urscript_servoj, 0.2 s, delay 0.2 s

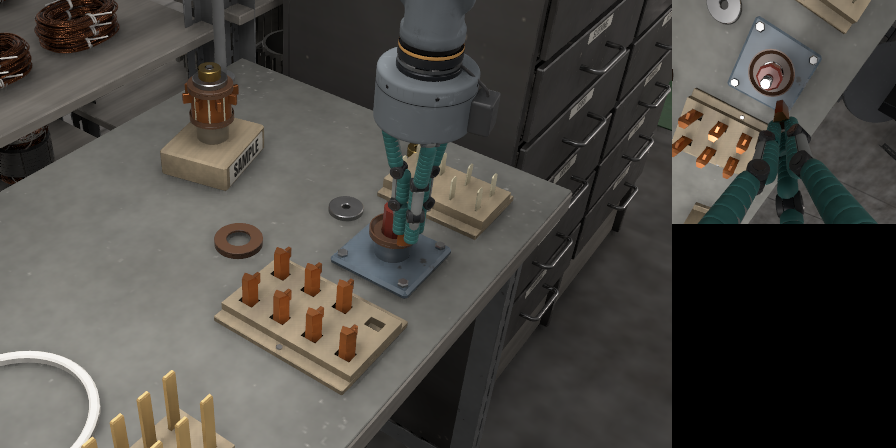R joints -8 -15 27 113 -12 46 -146, 526 154 98, -1 0 -100, -40 -92 0, 6. Torso joints 736. Camera 247 849 689, 37 -69 -62, -86 -50 4
servoj([-0.1406, -0.2599, 0.4791, 1.9765, -0.2029, 0.8023, -2.5475])
rq_move(242)
set_torso([0.736])

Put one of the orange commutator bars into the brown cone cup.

servoj([-0.1311, -0.2684, 0.4790, 1.9742, -0.2033, 0.8053, -2.5993])
rq_move(255)
